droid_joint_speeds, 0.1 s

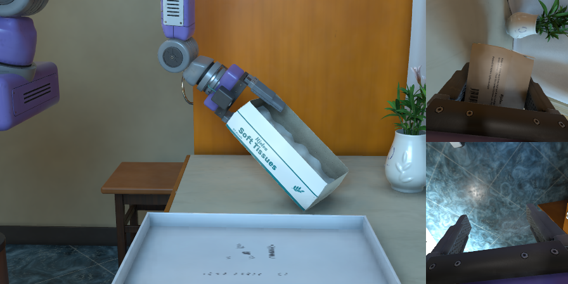R joints -37 38 -7 94 -15 60 41, 427 45 341, 0 0 -100, 0 100 0, 94. L joints 89 34 -13 128 -19 -57 -95, -8 655 151, 8 79 -60, 33 55 77, 78. Torso joints 238. Camera 1126 620 385, -97 -6 -24, -6 100 -1

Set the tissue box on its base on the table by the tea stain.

[-0.01, 0.00, 0.00, 0.00, 0.00, 0.00, 0.01, 0.00, 0.13, 0.39, -0.02, 0.04, -0.03, -0.54, 0.00, 0.00, -0.001]
